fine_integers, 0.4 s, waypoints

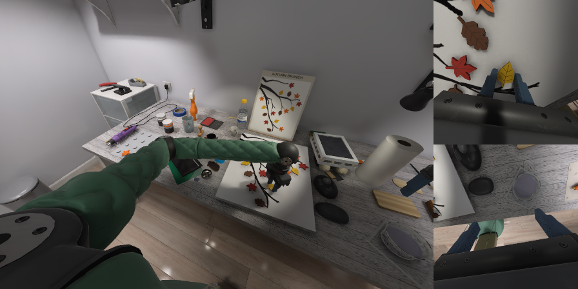R 523 -424 1040, 0 0 -100, 0 -100 0, 110. L 604 -68 796, 1 0 -100, -83 -56 0, 33. Base. Head 21 41. Camera 139 25 1398, 70 27 -66, 35 -93 -1
52280,-42431,104045,31395,-50,3,11000,60398,-6834,79598,-27766,14641,-86,3255,0,0,0,3626,7100

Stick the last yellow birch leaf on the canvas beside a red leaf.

52337,-42430,104001,31398,-51,-9,11000,60372,-6850,79452,-27767,14646,-57,4754,-2,-3,-1,3617,7096
